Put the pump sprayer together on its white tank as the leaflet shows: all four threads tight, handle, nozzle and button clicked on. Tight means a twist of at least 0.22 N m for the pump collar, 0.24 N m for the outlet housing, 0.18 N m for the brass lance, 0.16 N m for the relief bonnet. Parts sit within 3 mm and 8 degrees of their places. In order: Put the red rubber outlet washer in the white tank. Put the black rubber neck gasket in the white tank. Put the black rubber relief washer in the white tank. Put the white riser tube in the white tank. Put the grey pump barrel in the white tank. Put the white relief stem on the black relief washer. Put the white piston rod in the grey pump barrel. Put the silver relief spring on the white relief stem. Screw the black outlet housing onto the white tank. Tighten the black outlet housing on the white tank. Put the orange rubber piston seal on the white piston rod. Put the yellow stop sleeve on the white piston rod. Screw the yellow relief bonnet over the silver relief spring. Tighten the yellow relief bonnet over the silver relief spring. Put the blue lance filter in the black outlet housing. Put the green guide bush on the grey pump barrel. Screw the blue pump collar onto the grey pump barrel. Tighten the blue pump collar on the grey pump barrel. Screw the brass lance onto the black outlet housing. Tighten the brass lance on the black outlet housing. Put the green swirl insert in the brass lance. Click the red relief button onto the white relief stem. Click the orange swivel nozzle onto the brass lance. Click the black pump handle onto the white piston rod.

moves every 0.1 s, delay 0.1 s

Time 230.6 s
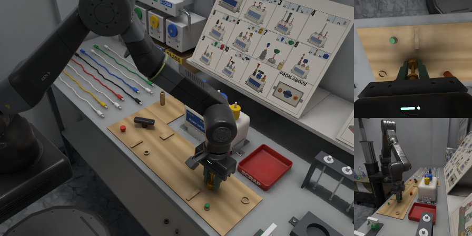C540 R525681385500600500431500572025e463555401

hold
hold
hold
hold
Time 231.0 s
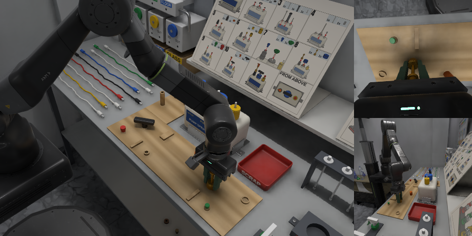C540 R525681385500600500431500572025e463555401

hold
R498485501500490499500
R498469504501478499500
R498457513501467500500
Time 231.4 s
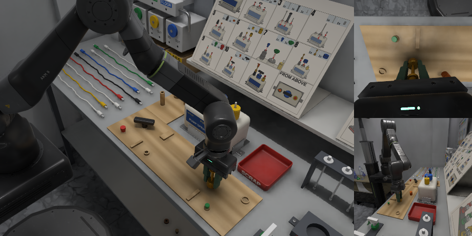C540 R525677386500600500424501565025e462554401

R498455522500460500500
R497459533499458500500
R496465540500459500500
R496471544500460501500
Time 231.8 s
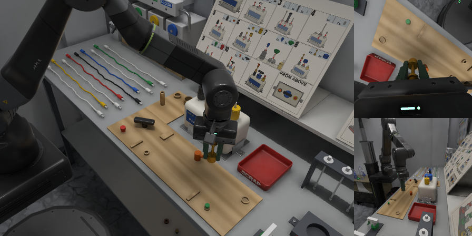C540 R525660397500600500401500513025e453544406

R497473546500461500500
R496474547501462500500
R496473547501462500500
R496474546500462500500
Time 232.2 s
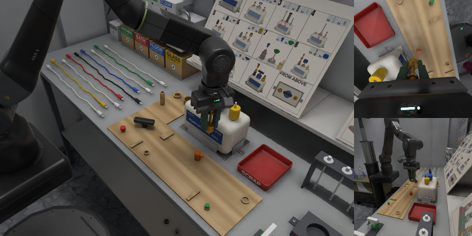C540 R523647419500600500413500450025e445539417

R496474546500461500500
R495474546501461500500
R496473547501462500500
R496473547500462500500
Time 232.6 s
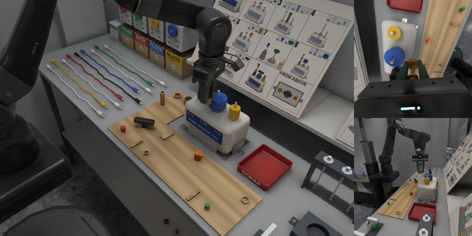C540 R522636439500600500454500411025e440537424

R496475545500463500500
R496479537501469500500
R497484528501477500500
R498491515500488500500
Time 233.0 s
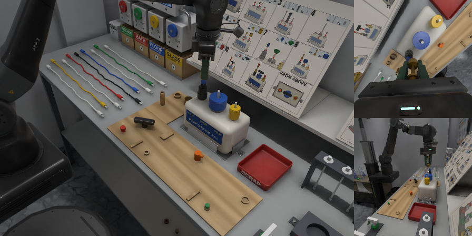C540 R521628455500600500499500400025e437537431

R499497505500496500500
hold
R499499499
hold
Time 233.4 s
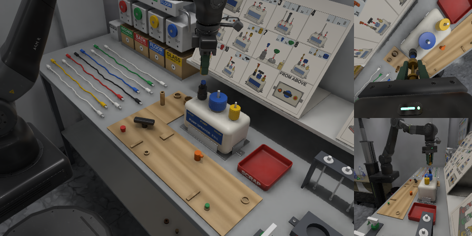C540 R521627456500600500502500400025e437537431

hold
hold
R499508500
R499517500500500499500
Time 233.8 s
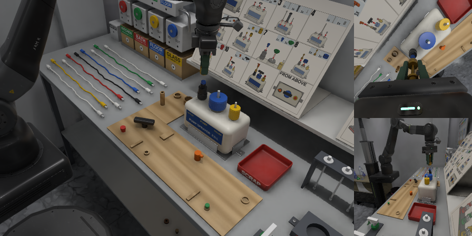C540 R521628456500600500502500400025e438537431

R498519499
R498513499
R499509500
R499507500
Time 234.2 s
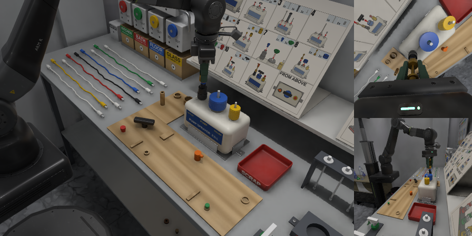C540 R521635456501600500502500400025e439539432

R499506500
R499504500
R499504500
R498504500
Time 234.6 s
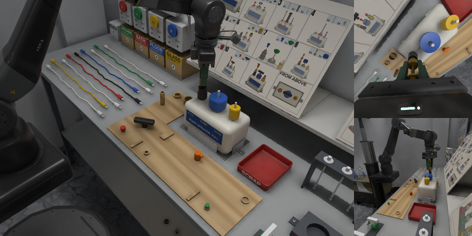C540 R521637456500600500502500400025e440539433

R498503500
hold
hold
R498501499500522500500
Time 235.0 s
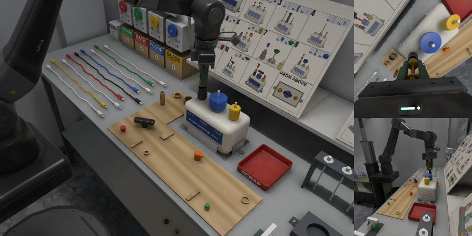C540 R521638456501600500502500400025e440540433

R498501499500544500500
R499501499501554500500
R498501499501555500500
R498501499500555500500
